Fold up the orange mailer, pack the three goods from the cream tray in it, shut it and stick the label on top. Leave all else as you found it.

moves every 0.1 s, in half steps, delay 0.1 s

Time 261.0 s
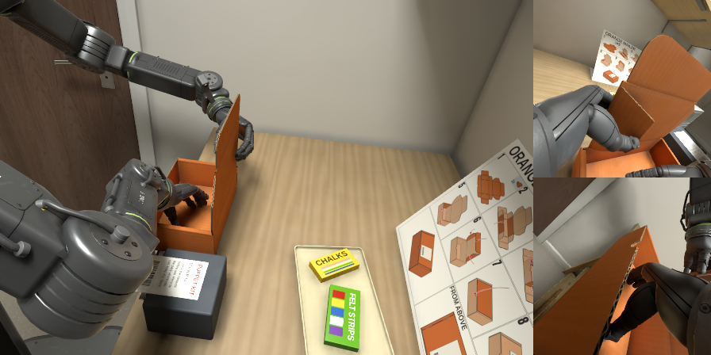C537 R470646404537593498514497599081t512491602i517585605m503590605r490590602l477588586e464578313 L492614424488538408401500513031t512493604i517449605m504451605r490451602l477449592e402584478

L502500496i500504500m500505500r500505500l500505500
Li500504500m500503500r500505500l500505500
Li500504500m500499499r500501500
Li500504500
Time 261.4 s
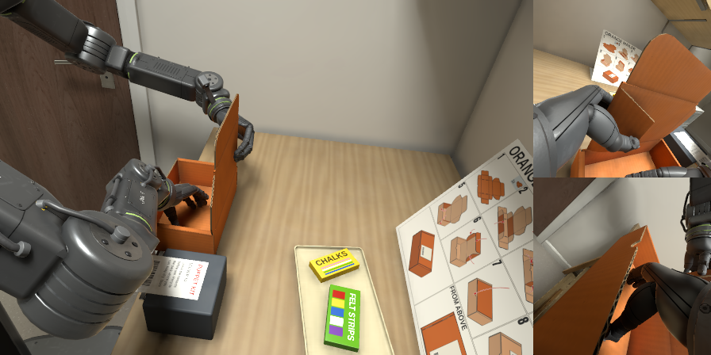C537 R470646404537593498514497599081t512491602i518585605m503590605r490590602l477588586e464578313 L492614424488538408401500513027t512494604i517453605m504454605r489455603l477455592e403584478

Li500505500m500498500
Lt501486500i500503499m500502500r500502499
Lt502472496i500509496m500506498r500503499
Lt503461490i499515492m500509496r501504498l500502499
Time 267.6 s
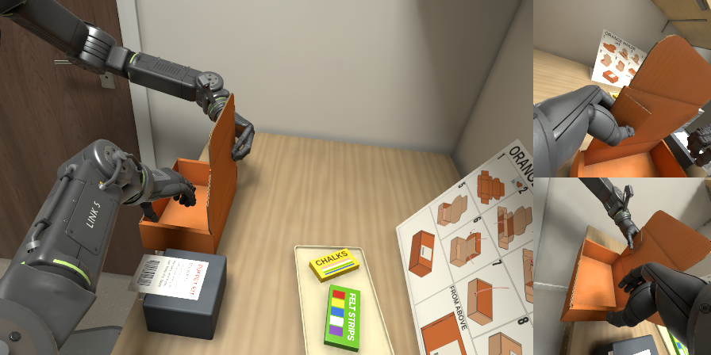C537 R465618380499598521563484576045t513511605i518568605m503568605r490569602l477571592e453567276 L492614424488538408401500513003t512477604i517462604m504461604r489459601l478457591e402584478

R496488436528526531500
R496488439531528531500
R502492449532530528500
R509496461531534524500
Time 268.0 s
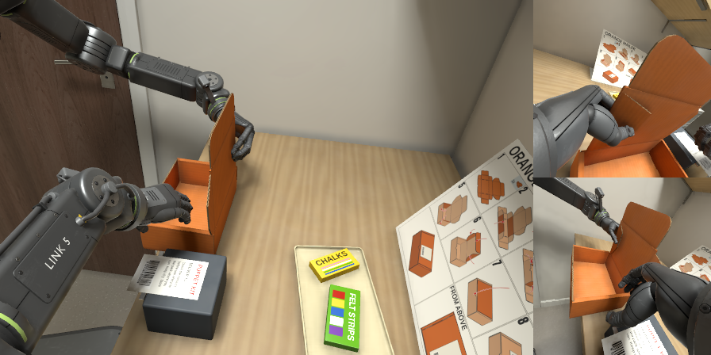C537 R464616370488592538576484563045t513511605i518568605m503568605r490569602l477571592e444562265 L492614424488538408401500513003t512477604i517462604m504461604r489459601l478457591e402584478

R517498470528536521500 Li498516491m502515489
R521500475528538521500
R522500476529538520500
R522500476528538518500e467504486
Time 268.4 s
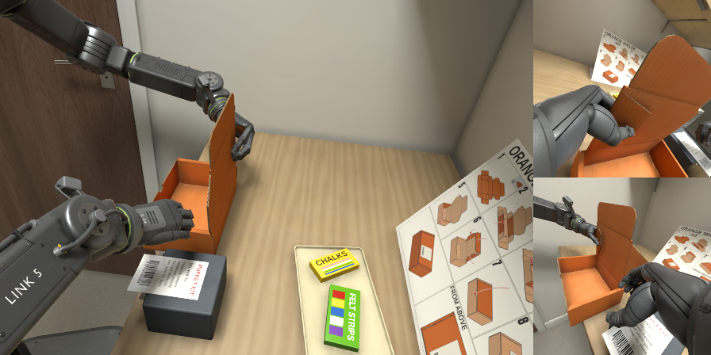C537 R467615366486583554588486544045t513511605i518568605m503568605r490569602l477571592e437562261 L492614424488538408401500513003t512477604i517462604m503461604r490459601l478457591e403584478

R520500478528538518500
R520500478528538518500
R519500479529538520500
R522500479529538520500
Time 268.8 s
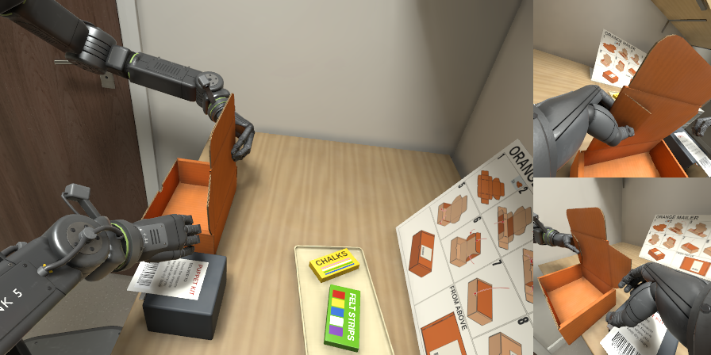C537 R470615363490572569597490523045t513511605i518568605m503568605r490569602l477571592e432563259 L492614424488538408401500513003t512477604i517462604m503461604r490459601l478457591e403584478

R526500478528538518500
R536500480530538514500
R556500482533536509500
R579500486537534503500
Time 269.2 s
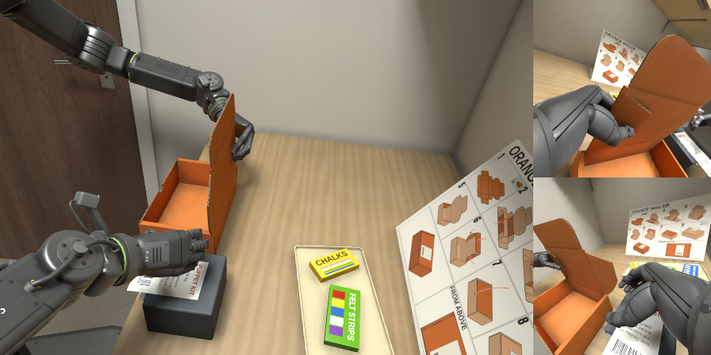C537 R476614360499559581600498502045t513511605i518568605m503568605r490569602l477571592e426567258 L492614424488538408401500513003t512477604i517462604m503461604r490459601l478457591e403584478

R600502498538528499500
R608502511537520498500
R582502514529512497500
R549500511
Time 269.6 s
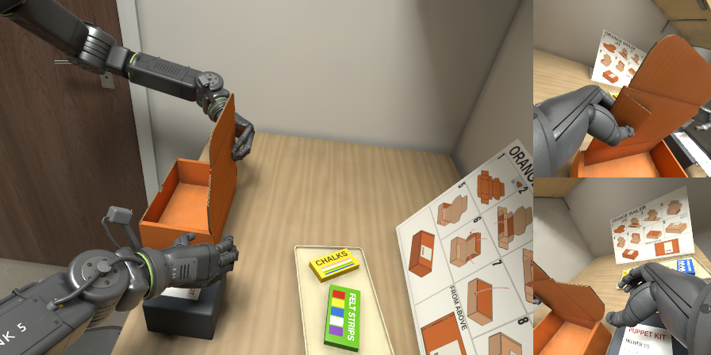C537 R491614360511542590599500488045t513511605i518568605m503568605r490569602l477571592e424578265 L492614424488538408401500513003t512477604i517462604m503461604r490459601l478457591e403584478

hold
hold
hold
hold
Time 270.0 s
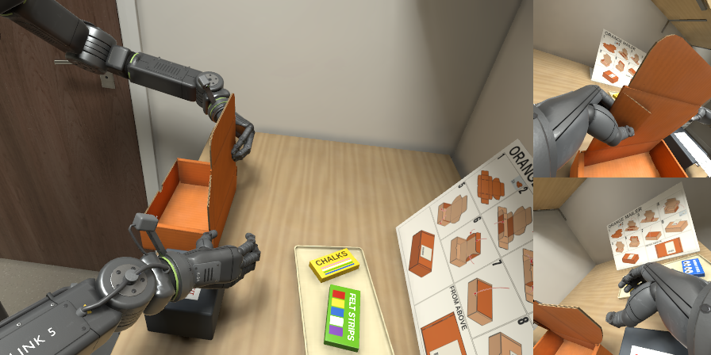C537 R495614361513537592599500486045t513511605i518568605m503568605r490569602l477571592e423580267 L492614424488538408401500513003t512477604i517462604m503461604r490459601l478457591e403584478

Li498515492m502516488
R497500503
R500498516
R503498531
R505496543
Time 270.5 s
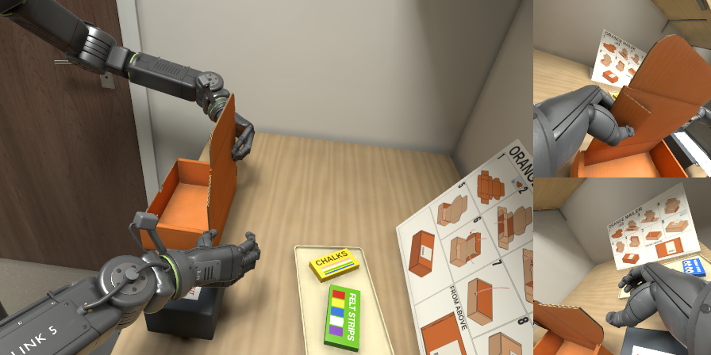C537 R496614363513537592599500486045t513511605i518568605m503568605r490569602l477571592e424581268 L492614424488538408401500513003t512477604i517461604m504461604r490459601l478457591e403584478

R502496546
R485498536
R465502521
R451504510
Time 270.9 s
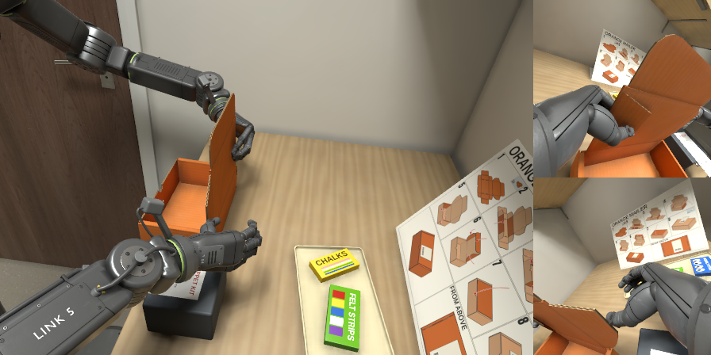C537 R495614369513537592599500486045t513511605i518568605m503568605r490569602l477571592e426583271 L492614424488538408401500513003t512477604i517462604m504461604r490459601l478457591e403584478

R443504506e466506494
R444506511
R446508519
R451508528
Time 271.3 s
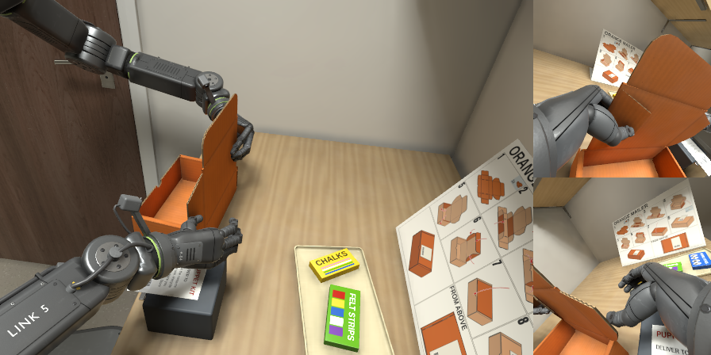C537 R486615371513537592599500486045t513511605i518568605m503568605r490569602l477571592e421585271 L492614424487538408401500514003t512477604i518461604m504461604r489459601l478457591e403584478

R457508536
R469504544t500498500
R480500551
R494494552t500497500
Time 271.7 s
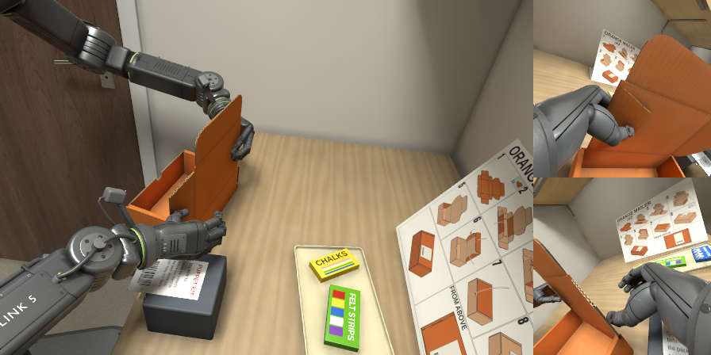C537 R481616377513537592599500486044t512512604i518568605m503568605r490569602l477571592e418589275 L492614424487538408401500514003t512477604i518461604m504461605r489458602l477456591e403584478

R507490552
R517488551
R521490547t501496500e544514537
R515494534t502495500e535508526
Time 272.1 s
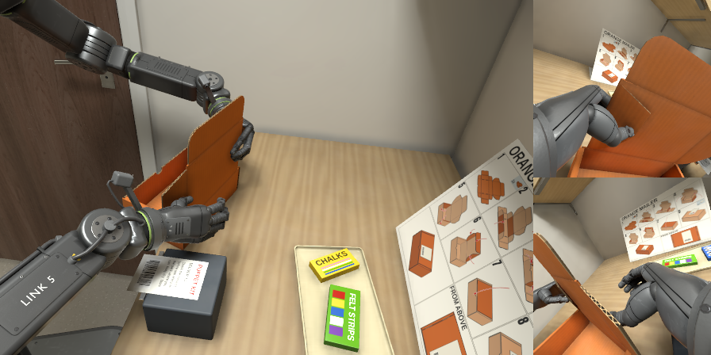C537 R482614385513537592599500486044t511512604i518568605m503568605r490569602l477571592e423592280 L492614424486538408401500515004t512478604i518461604m504461605r489458602l477455592e403584478

R508496519e523504515
Rt503496500e509502508
R500498503
Li498515492m502517486r501503499l501503499
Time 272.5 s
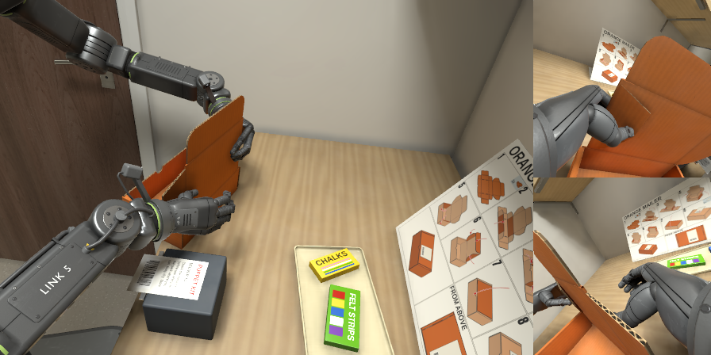C537 R484614388513537592599500486045t511511604i518568605m503568605r490569602l477571592e425593282 L492614424486538409401500515004t512478604i518461604m504461605r489458602l477455592e403584478

Rt503496500
Rt502502500i500497500m500497500r500497500l500499500
R500498503t501505500i500495500m500495500r500495500l500497500
R502498506i500495500
R505500506t501504500i500495500m500495500r500495500l500497500
R506500508t500504500i500495500m500495500r500495500l500497500
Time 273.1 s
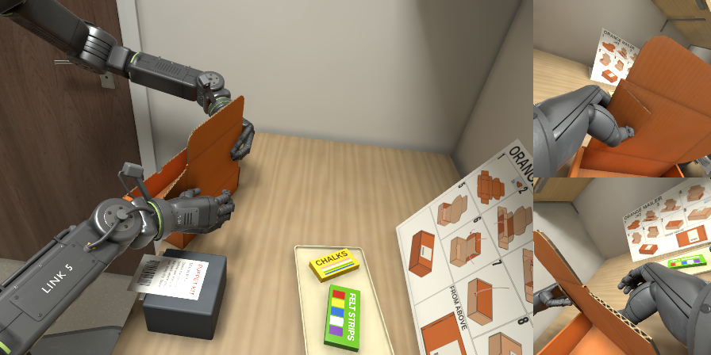C537 R484614388513537592599500486036t512516604i518564605m503564605r490565603l477568592e426593283 L492614424486538408401500515004t512477604i518461604m503461604r490458602l478456592e403584478

R506500508m500495500r500494500l500497500
R506500508t500503500i500496500m500495500r500494500l500497500
R506500508t500503500i500496500m500495500r500494500l500497500
R506498508t500503500i500496500m500495500r500494500l500497500
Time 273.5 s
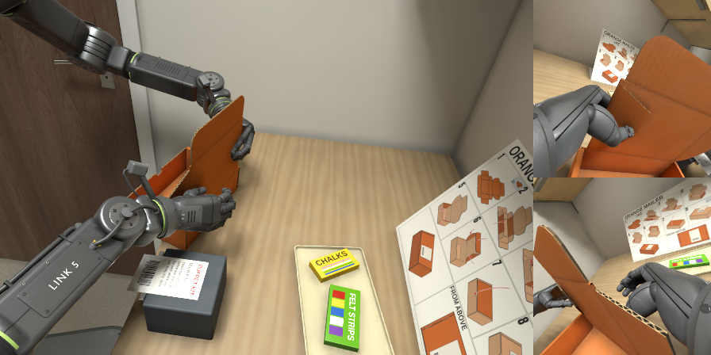C537 R485614390513537592599500486026t512520604i518559605m503558605r490558603l477564592e427594284 L492614424487538408401500514004t512477603i518461604m503461604r490458602l478456592e403584478

R508498509t500503500i500496500m500495500r500494500l500496500
R508498509t500503500i500496500m500495500r500494500
R508500509t500503500i500496500m500495500r500494500l500496500
R506500508t500503500i500496500m500495500r500494500l500495500
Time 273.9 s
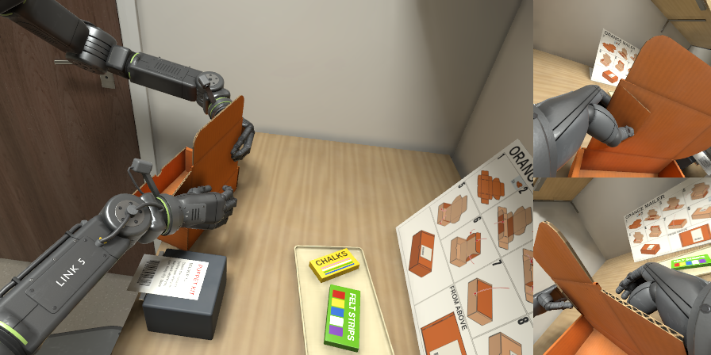C537 R487614391513537592599500486017t512523604i518554605m503552605r490551603l477560592e428594286 L492614424487538408401500514003t512477603i518461604m503461604r490459602l478456591e403584478

Rt500503500i500495500m500495500r500494499l500494500
Rt500504500i500495500m500495500r500494499l500494500
Rt500504500i500495500m500495500l500494500
Rt500504500i500495500m500495500r500498500l500494500
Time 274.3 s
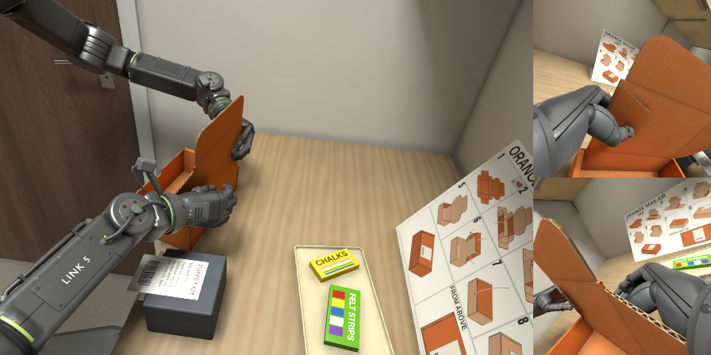C537 R488614392513537592599500487007t512527604i518548605m503546605r490543602l476553592e429594286 L492614424487538408401500514003t512477603i518461604m503461604r490459602l478457591e403584478

Rt500504500i500495500l501493499
Rt500504500i500495500l501493499 Lt503470488i498514493m502518486
Rt500504500
Rt500504500
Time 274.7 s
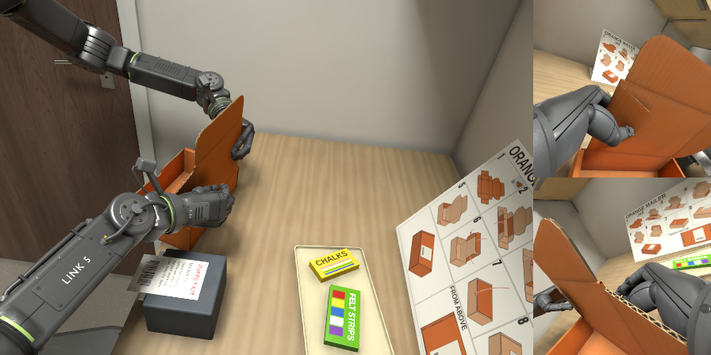C537 R488614392512537592599500487000t513532604i518543606m503542605r490542602l477545591e429594286 L492614424487538408401500514003t512477603i518461604m503461604r490459602l478457591e403584478

Rt500505500
Rt501504499i499497499m500499500
Rt502515494i499491496m501496498
Rt501506498i499496499m500498499
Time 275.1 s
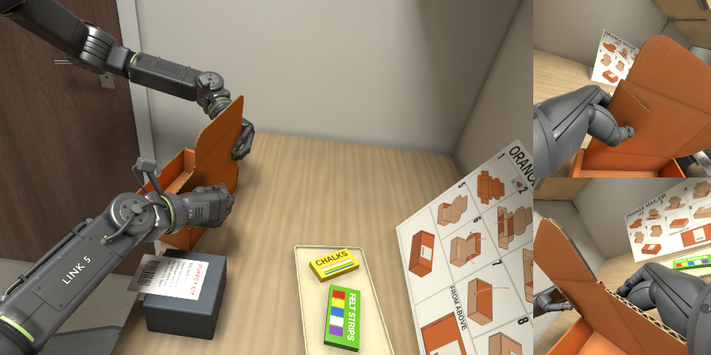C537 R488614392512537592599500487000t512536604i518542605m504541605r490542602l477544591e429594286 L492614424487538408401500514003t512477603i518461604m504461604r490459602l478457591e403584478

Rt501504499i500497499
R507498502500498500500 L503498497500496500500
R521496500500494500500t501503499 L510496497500492500500
R541496499500488500500 L523496496500486500500
R561496496500482500500m501500500 L535496495500478500500
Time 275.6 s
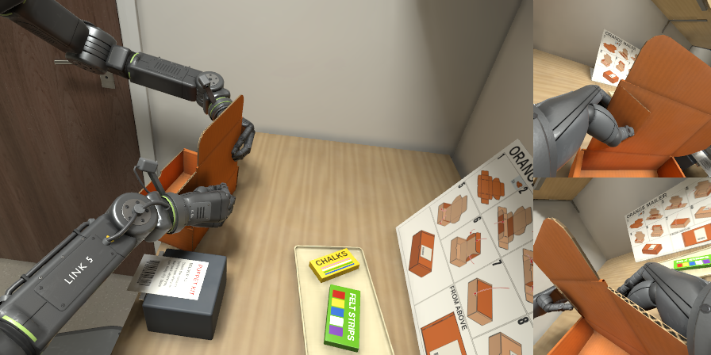C537 R489614392510537592599500489000t512535604i518542606m503541605r490542602l477544591e432593286 L493614424489538408401500512003t512477603i518461604m504461604r490459602l478457591e403584478

R576498497500476500500 L543496493500474500500
R584498495498474501500 L548496491499472498500
R577498496497476500500 L543496493499474498500
R564496496497480500500 L536498493500476500500
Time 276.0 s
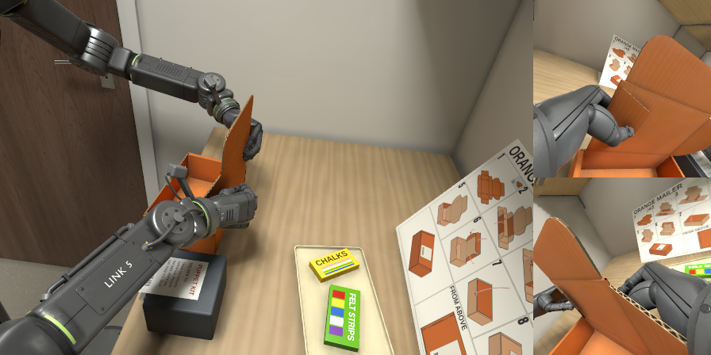C537 R500614392498537593600500502000t512535604i518542606m504541605r490542602l477544591e445585286 L500613424500538407400500500003t512477603i518461604m504461604r490459602l478457591e405585476

R544496497 L523498494500482500500
L512496495
R509498498500498500500
Ri500497499
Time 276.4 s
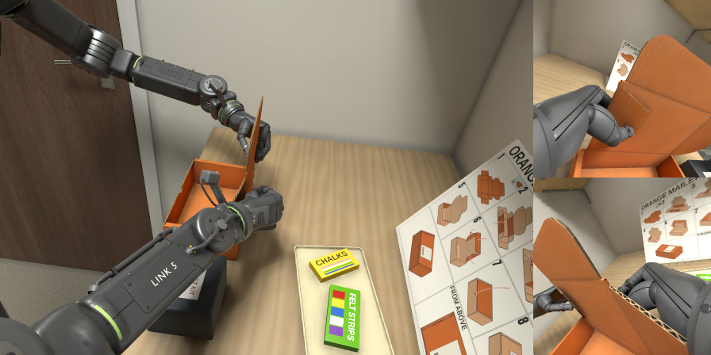C537 R508614391491537592600500509000t512535604i518542606m504541605r490542602l477544591e451580286 L505613423508538408400500491003t512477603i518461604m504461604r490459602l478457591e406585476

hold
hold
R497500487499504498500t500503499i499498499 L499500498
R495500475499508498500t500495500i500506501m499507501r499507501l498507502
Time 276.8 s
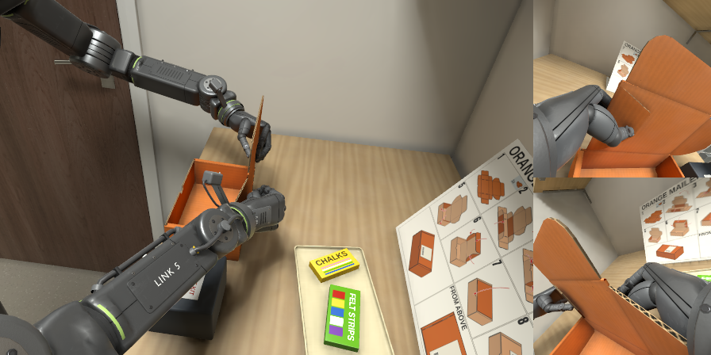C537 R508613391491537593600500510000t512535604i518542606m504541605r490542602l477544591e451580286 L505613423509537408400500491003t512477603i518461604m504461604r490459602l478457591e406585476

R492500462499510498500t500483501i501519502m499518501r499518501l497517502 L499502498
R491500458500510500500t500476500i500521500m500525500r500521501l499523501
R493502457500510500500i499519499r501520499l501517500
R493502457500510500500t500484499i499511498m500512499l501509499
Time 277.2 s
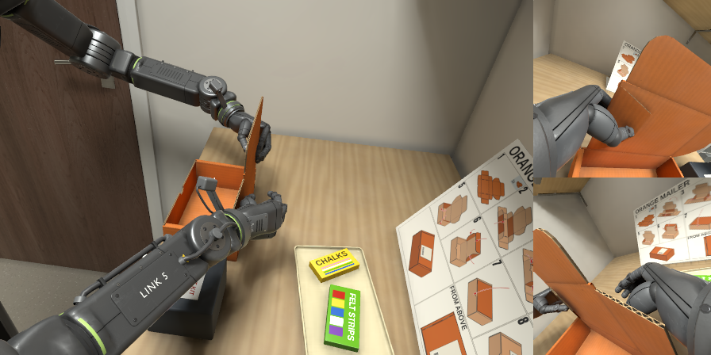C537 R507614385496537593600500505034t512516605i518562606m503564606r489563603l475565593e446581282 L505613423509537408400500491004t512478604i518462604m504461604r490459602l478456591e406585475

R494502458500510500500t500489499l502505499
R494500458500510500500r500502500 L498500501
R493500457500510500500t500493499i500501500l501503499
R493500457500510500500
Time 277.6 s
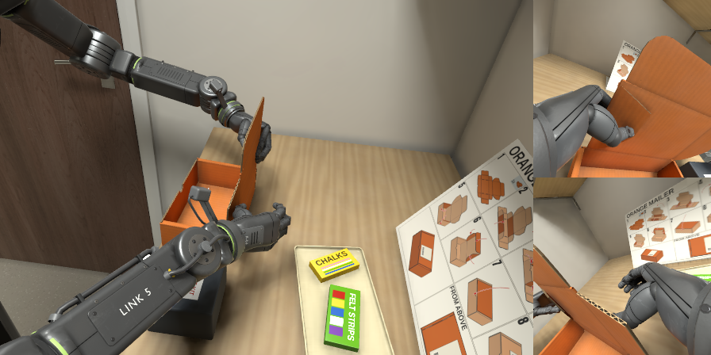C537 R507614378501538593600500499048t512508604i518567605m503568605r490569602l477570592e441582278 L505613423508537408400500491004t512478604i518461604m504461604r490459602l478456591e406585475

R493500457500508500500t501497500
R494500458500508500500t500499500
R494500458500508500500e475498479
R492502462502510499500t500501500e473500481
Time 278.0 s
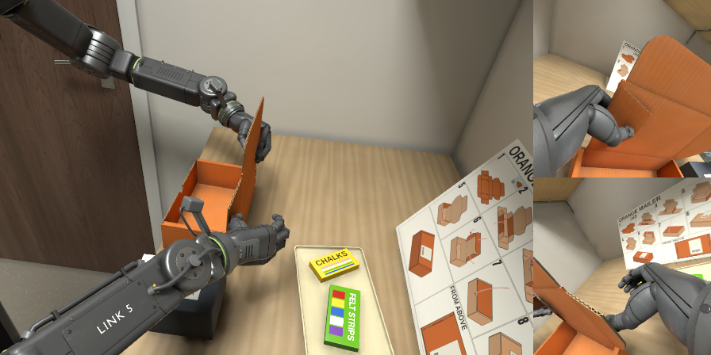C537 R506614372505538592600500494049t513507604i518568605m503568605r490569602l477570592e437581275 L505613423508537408400500491004t512477604i518461604m504461604r490459602l478456591e406585475

R485502473t500501500e476502486 Lt504470488r500503498l501503499
R481500487t500502501e478504492
R482498497t500502501e486504496
Rt500502501e493504501
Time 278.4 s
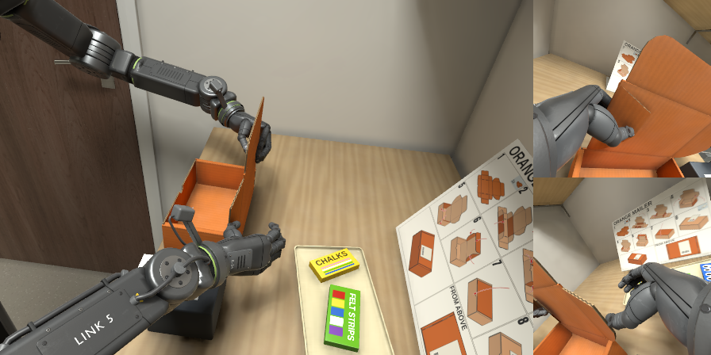C537 R504614368508537592600500491046t513510604i518568605m503568605r490569602l477570592e433582273 L505614423509537408400500491004t512478604i518461604m504461604r489459601l478457591e406585475

L499500498
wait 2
Rt500499500
R496500501500502500500 L497500500500496500500
R493500498500506500500 L497500500500488500500
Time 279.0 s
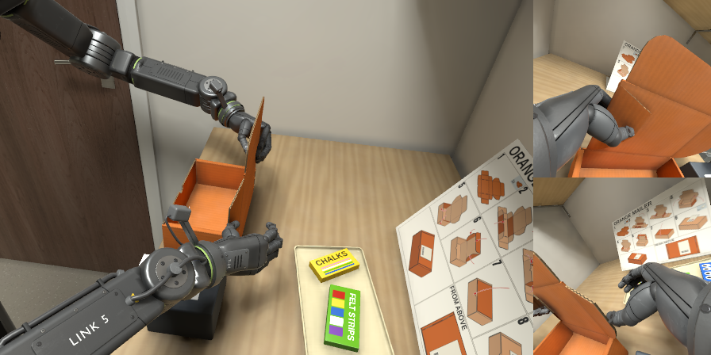C537 R504614368508537592600500491044t513511605i518568605m503568605r490569602l477570592e432582272 L505614423509537408400500491004t512478604i518461604m504461604r489459601l478457591e406585475

R490498498500508500500 L494500499501482502500
R487498500t500498499 L494500499501478502500e485486520
R484498506500504500500 L494500499502478499500
R479498510 L496500501502478499500
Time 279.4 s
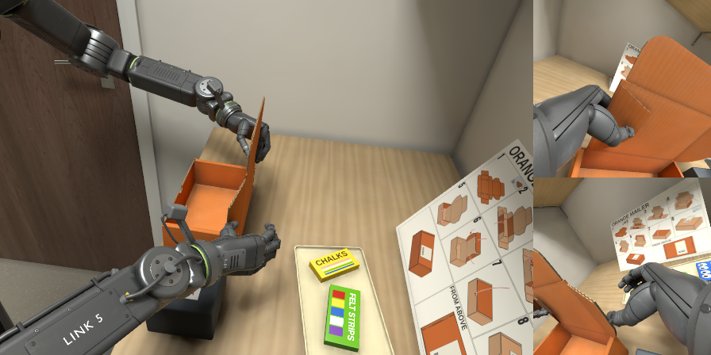C537 R503614368511537592599500488043t513512604i518568605m503568605r490569602l477570592e430583273 L505614423516538409401499483004t512478604i518461604m504461604r489459601l478456592e403584478

R477498514t500496500 L496500501500480500500
R477500516
R477500519t500494501
R477498522
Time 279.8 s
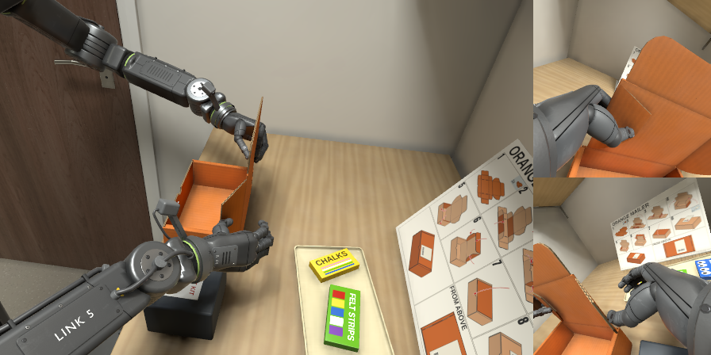C537 R500614370512537592599500487042t513513604i518568605m503568605r490569602l477570592e428585274 L504613423523537410403499475004t512479604i518462604m504462604r489459601l478456592e402582480

R480498519t499493500
Rt499493500
R492500506t500493500
Rt500494500
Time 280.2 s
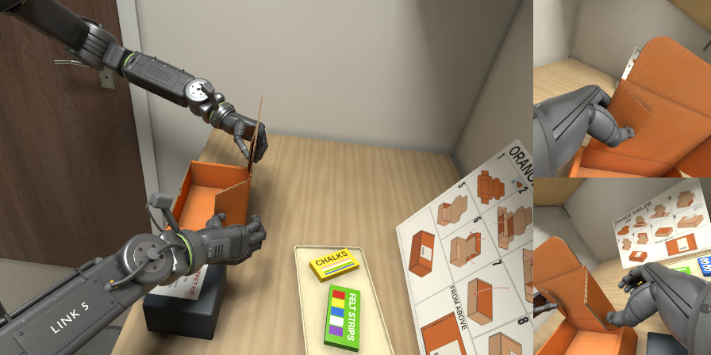C537 R497614373512537592599500487045t512510604i518568605m503568605r490569602l477570592e428586275 L504614423523537410403499475004t512478604i518462604m504462604r489459601l478456592e402582480

hold
Rt501496500 Lt505469487m502517486r501502499l500503498
hold
hold
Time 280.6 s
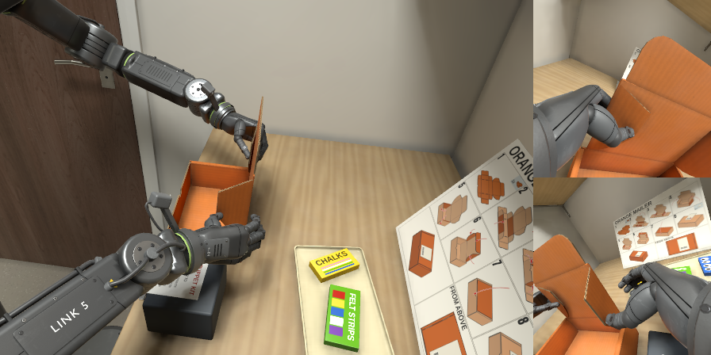C537 R497614373512537592599500487047t512508604i518568605m503568605r490569602l477570592e428586275 L504613423524537410403499474004t512478604i518462604m504462604r490459601l478457591e402582480

Rt501498501
R506500498500494500500t501492500i500506500m500506500r500506500l500506500
R526500491500484500500t500495500i500508500m500507500r500507500l500507499 Lt503470488m502516488l499498501
R538500489500478500500t500497500i500508500 L499500498502502499500
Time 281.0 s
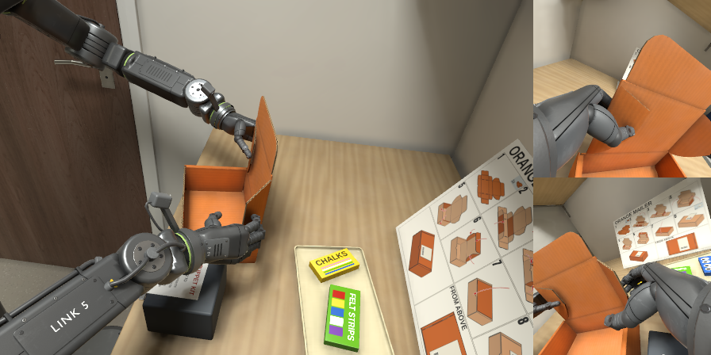C537 R497614373510537592599500489055t513504605i518571605m503571605r490571602l477574592e429585274 L504614423524537411404500474003t514477603i518461604m504462604r490460601l478459590e402582480

R533498496500482500500r500503500
R518498506t500501500i500501500 L500500500500506500500
R503498516i500499500 L500498500500506500500
R495498522 L498498501500510500500
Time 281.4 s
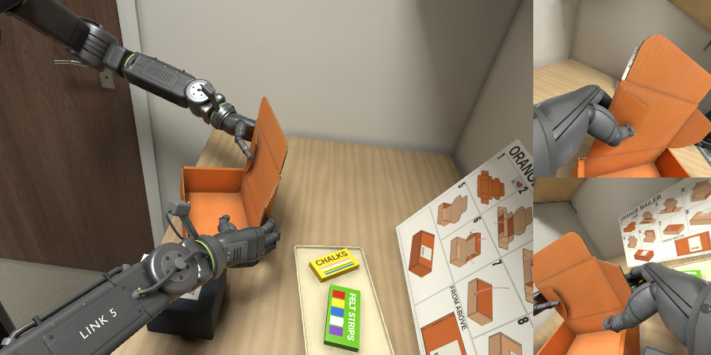C537 R502615373502537593600500498061t513503605i518577605m503575605r490576602l477575592e436581274 L505614423523538410403500475003t514477604i518461604m504463604r490461600l477457591e403583479

R491498526 L499498498500512500500t501470488m502515488r500501500
R490498529 L500498500500514500500
R490498532i500499500 L502500499500514500500
R492498528 L502498499500512500500
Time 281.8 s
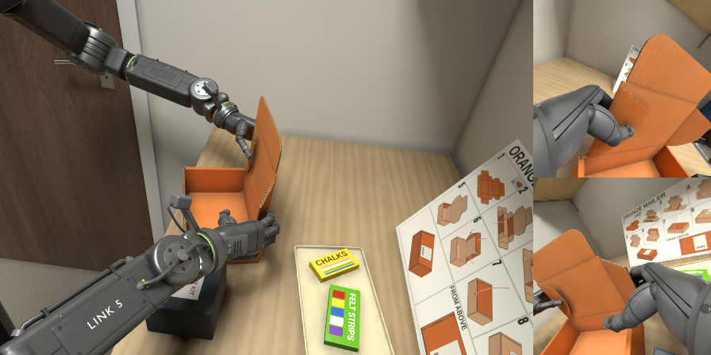C537 R501615377502537593600500498060t513503605i518576605m503575605r490576602l477575592e437583277 L505614423517538409402500482003t514477604i518461604m504462604r490461601l477457591e404584477

hold
L499498498500504500500
hold
Ri500498500
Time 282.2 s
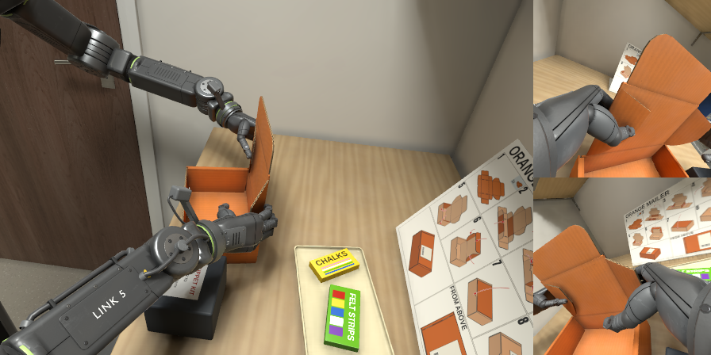C537 R501614380502537593600500498060t513503605i518576605m503575605r490576602l477575592e437584278 L505614423513537408401500486003t513478604i518462604m504462604r490461601l477457591e405585476

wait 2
Lt501470487r500502499
L497500500
L497502500
hold
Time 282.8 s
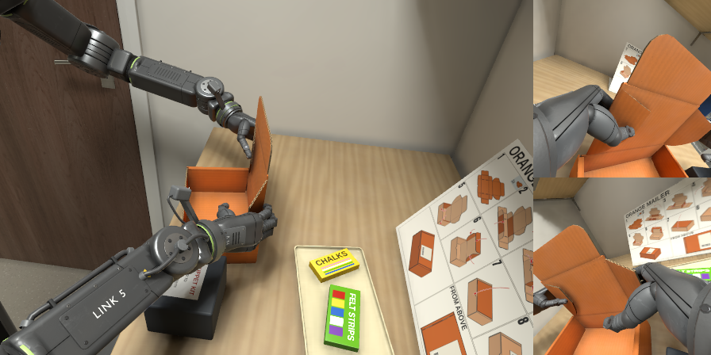C537 R501614380502537593600500498060t513503605i518575605m503575605r490576602l477575592e437584278 L505614423513537408401500487003t513478604i518462604m504462604r490462601l477457591e405585476

hold
R498500501
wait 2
R499500477500492500500t500502500m500498500r500498500l499498500 L497502503
R503498453500484500500t500503500i500497500m500499500r500494500l499496500 L497502505
R512498427500482500500t501515500i500492500m500496500r500494500l500496500 L498502510
